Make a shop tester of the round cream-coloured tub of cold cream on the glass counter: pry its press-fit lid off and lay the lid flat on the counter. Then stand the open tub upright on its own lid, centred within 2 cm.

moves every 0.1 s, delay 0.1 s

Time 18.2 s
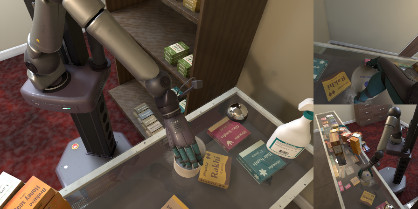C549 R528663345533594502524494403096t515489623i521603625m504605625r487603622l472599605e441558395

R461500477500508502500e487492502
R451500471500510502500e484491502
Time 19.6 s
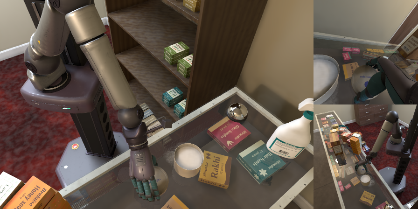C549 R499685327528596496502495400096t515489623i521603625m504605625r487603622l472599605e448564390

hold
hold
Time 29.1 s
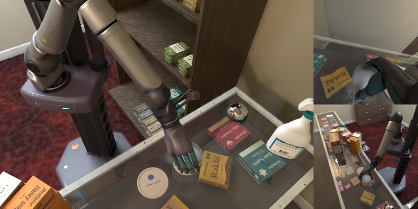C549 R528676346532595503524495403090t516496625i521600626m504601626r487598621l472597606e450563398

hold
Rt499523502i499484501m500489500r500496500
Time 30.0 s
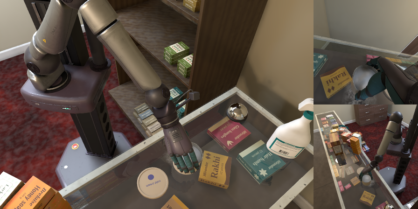C549 R528676346533594503525495403086t515496625i521596626m504598625r487595622l472593608e450563398

R499486500
R499479500
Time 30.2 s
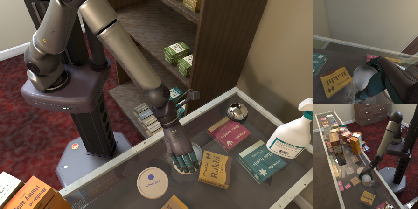C549 R528675346533594503524495403086t515496625i521595626m504598625r487595621l472593608e450563398

R499478500
R499482500
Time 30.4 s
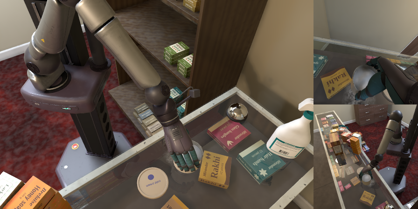C549 R528672346533594503524495403086t515496625i521595626m504598625r487595621l472593608e448562398

hold
R499495501
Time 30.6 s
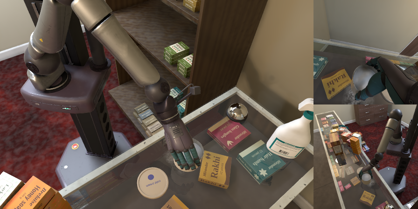C549 R528669346533594503524495403086t515496625i521595626m504598625r487595621l472593608e446560397

hold
hold
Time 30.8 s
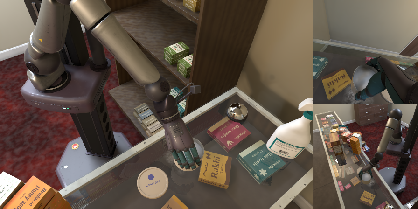C549 R528669346533594503524495403086t515496625i521595626m504598625r487595621l472593608e445560397

R491499496500502500500
R482498490499505501500
R471498482499508501500e494495506
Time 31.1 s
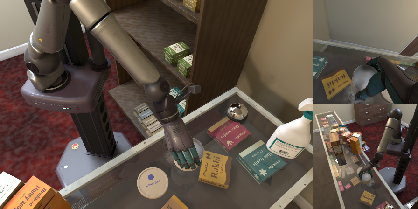C549 R527669345533594503524495403086t515496625i521595626m504598625r487595621l472593608e445560397

R463497478498510501500e492493507
R459497475498512500500t500522502r501495501e491493506
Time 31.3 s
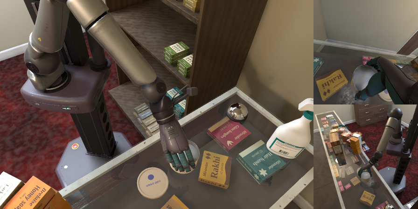C549 R523668342532595501519494402086t515496625i521595626m504598625r487595621l472593608e444559397

R456497474498512501500
R455498473498512501500
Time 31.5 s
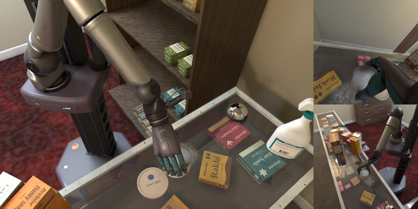C549 R516668338532595498513493401086t515495625i521595626m504597625r487595622l472593608e443558399

R456499474498510501500t500522503r500497500
R460503476499507500500
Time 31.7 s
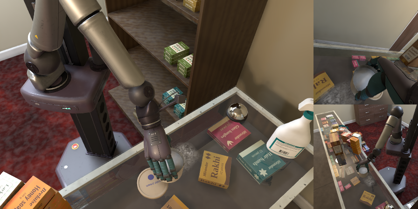C549 R510668334531595495507492401086t515495625i521595626m504597625r488595622l472593608e441557399

R466507480
R475511486500502500500
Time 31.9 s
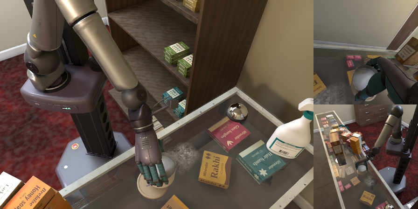C549 R504668330531595493503492400088t514494625i521595626m504597625r487595622l472593608e440556399

R484514493
R492513497e510506500
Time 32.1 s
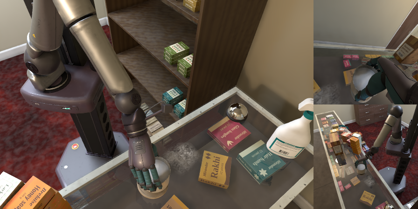C549 R500670328531595493502492400088t514494625i521595626m504597625r487595622l472593608e440556398

R496511499
R498507500
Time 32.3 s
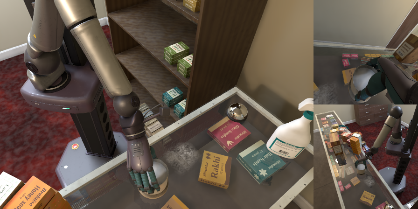C549 R499672327531595493502492400088t514494625i521595626m504597625r487595622l472593608e441557397

hold
hold
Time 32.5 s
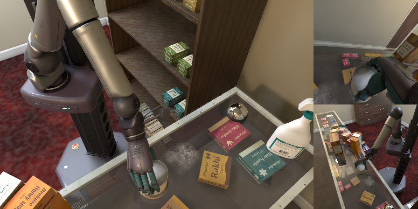C549 R499673327531595493502492400088t515494625i521595626m504597625r487595622l472593608e442558398

hold
hold
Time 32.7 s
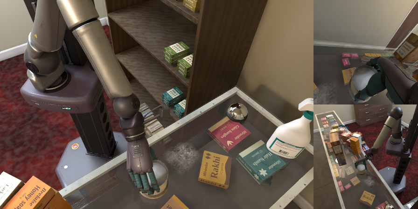C549 R499673327531595493502492400088t515494625i521595626m504597625r487595622l472593608e442558398

R499502501t500511502i500493501m500496500r500498500
Rt499500500i500499500m500499500r500501500
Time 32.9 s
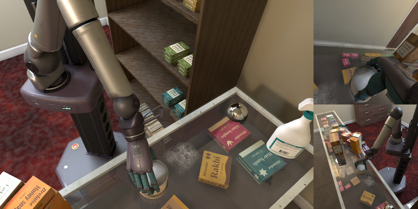C549 R499673327531595493502492400088t516493625i521595626m504597625r487595622l472593608e442558398

Rt500498499i500502500m500502500r500502500l500502499
Rt499497499i500504500m500504500r500504500l500504498
Rt499493497i500510498m500512498r500514498l500512494
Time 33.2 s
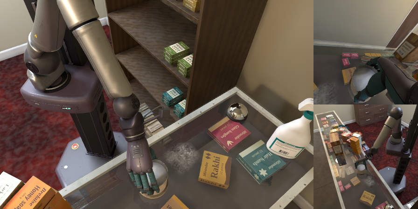C549 R499673327531595493502492400093t516490624i521597625m504599625r487596622l472593608e442558398

Rt499486492i500517493m500516495r500517496l500514492
R499500500t500488493i500513494m500511496
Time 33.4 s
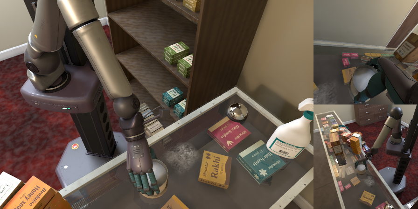C549 R499673327531595493502492400096t515488623i521602625m504603625r487601622l472598605e443558398

Rt500496498i500506497
Rt499502501l500504497
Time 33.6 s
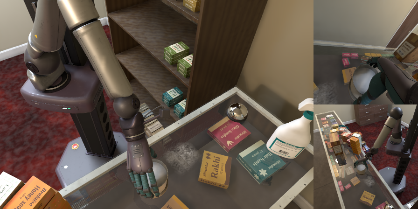C549 R499673327531595493502492400096t515481619i521611621m504612622r487611619l472605602e443558398

Rt497503502
Rt500501500
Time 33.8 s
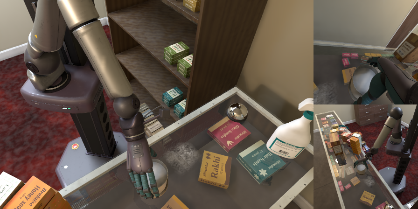C549 R499673327531595493502492400096t515478618i522614620m504614621r487614618l473605601e443558398

hold
R499495501t502500500l499503498
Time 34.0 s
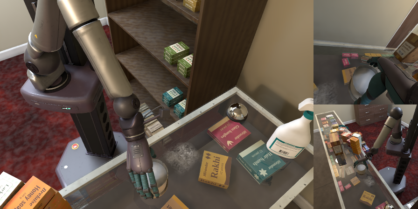C549 R499673327531595493502492400096t513481619i521614620m504614621r487614618l473606601e443558398

R498486501
R496473503
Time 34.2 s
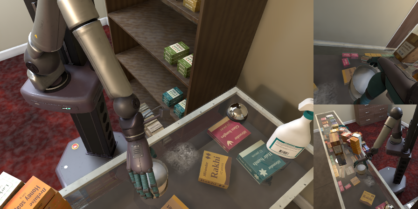C549 R499673327531595493502492400096t515480619i521614620m504614621r487614618l473606601e442558398

R492462506l499504497
R487455511
